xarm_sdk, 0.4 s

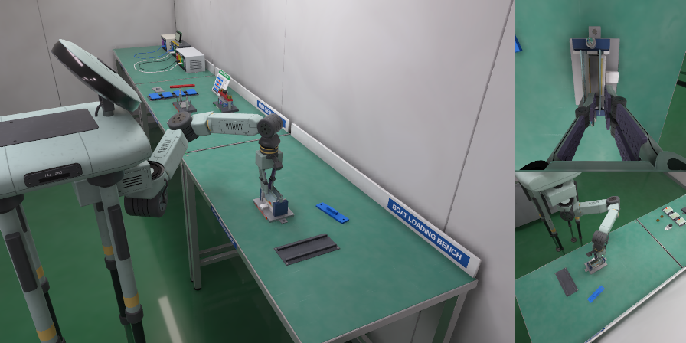R 663 -35 86, 0 1 -100, -99 11 0, 13. Base. Camera -41 -1114 870, 45 75 -49, 86 -51 1
arm.set_servo_cartesian([662.6, -35.4, 86.2, -179.9, 0.7, -96.3])
arm.set_gripper_position(92)
base.move(0.0, 0.0, 0.0)

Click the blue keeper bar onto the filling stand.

arm.set_servo_cartesian([665.2, -37.2, 114.4, -179.2, 0.7, -96.3])
